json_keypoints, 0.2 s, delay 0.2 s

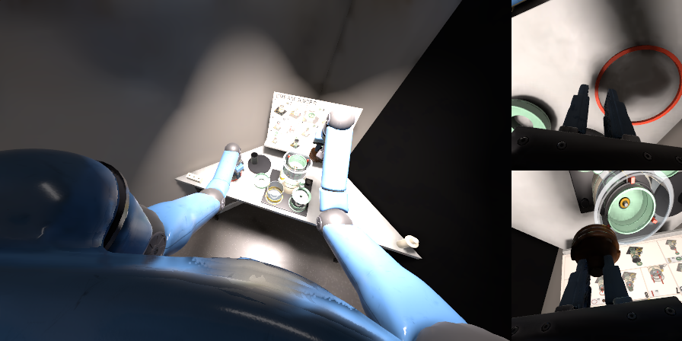R 646 -88 1159, 32 0 -95, 1 100 0, 21. L 579 303 852, 0 0 -100, 50 86 0, 24. Base. Camera 98 23 1715, 53 18 -83, 32 -95 0
{"right": {"points": [607.0, -88.3, 1272.4, 645.4, -108.7, 1158.7, 645.6, -67.8, 1158.8]}, "left": {"points": [578.7, 303.1, 972.5, 589.5, 322.0, 852.5, 567.5, 284.2, 852.5]}, "base": [0.0, 0.0, 0.000]}

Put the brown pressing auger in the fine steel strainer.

{"right": {"points": [602.0, -29.8, 1283.6, 641.8, -38.5, 1170.3, 641.9, -18.5, 1170.5]}, "left": {"points": [578.4, 303.3, 972.7, 589.3, 322.0, 852.6, 567.3, 284.3, 852.7]}, "base": [-0.1, 0.0, 0.000]}
